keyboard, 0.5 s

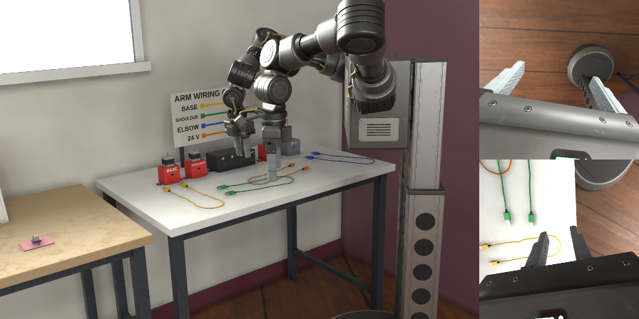R -6 453 1742, 11 99 9, 66 0 -75, 36. L 74 376 1258, 0 100 0, 16 0 99, 110. Base. Camera 636, -1 26 96, 100 4 0

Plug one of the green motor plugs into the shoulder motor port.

R> a9 f34 w20 i1 e50 l3
